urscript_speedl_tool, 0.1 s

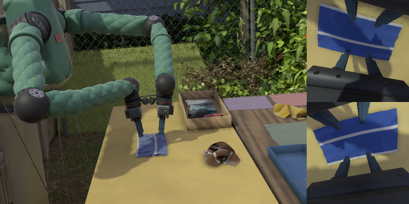R -104 616 1727, 15 99 0, 2 0 -100, 46. L -13 614 1730, -16 99 -1, -1 0 100, 46. Base. Camera 679, -2 27 96, 100 8 0

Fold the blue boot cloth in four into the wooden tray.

speedl(in_tool([-0.007, 0.000, 0.050, 0.00, 0.00, 0.00]), a=5) # right
rq_move(148) # right
speedl(in_tool([-0.010, 0.000, 0.050, 0.00, 0.00, 0.00]), a=5) # left
rq_move(148) # left
set_base([0.000, 0.000, 0.00])
